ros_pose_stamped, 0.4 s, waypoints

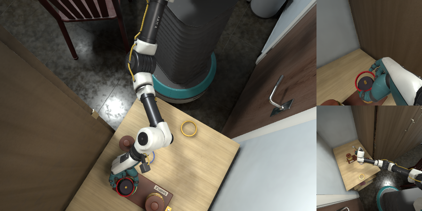R 495 -720 139, 57 -36 -73, -54 -84 -1, 42, tips 16 8 125, 15 85 125, 6 44 67, -10 42 59, -22 40 53. Base. Camera 516 -596 1080, -19 15 -97, 59 81 1
pose: {position: {x: 0.4953, y: -0.7199, z: 0.1391}, orientation: {x: 0.894, y: -0.261, z: 0.351, w: 0.099}}
gripper: {position: 0.0415}
thumb: {thumb_x: 0.0160, thumb_y: 0.0078, thumb_z: 0.1247}
index: {index_x: 0.0151, index_y: 0.0850, index_z: 0.1255}
middle: {middle_x: 0.0064, middle_y: 0.0437, middle_z: 0.0667}
ring: {ring_x: -0.0098, ring_y: 0.0417, ring_z: 0.0591}
little: {little_x: -0.0216, little_y: 0.0405, little_z: 0.0534}
base: {forward: 0.0000, left: 0.0000, turn_left: 0.000}

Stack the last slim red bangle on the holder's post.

pose: {position: {x: 0.4977, y: -0.7209, z: 0.1296}, orientation: {x: 0.893, y: -0.260, z: 0.354, w: 0.101}}
gripper: {position: 0.0267}
thumb: {thumb_x: 0.0165, thumb_y: 0.0127, thumb_z: 0.1247}
index: {index_x: 0.0156, index_y: 0.0804, index_z: 0.1255}
middle: {middle_x: 0.0063, middle_y: 0.0437, middle_z: 0.0666}
ring: {ring_x: -0.0100, ring_y: 0.0412, ring_z: 0.0595}
little: {little_x: -0.0208, little_y: 0.0402, little_z: 0.0540}
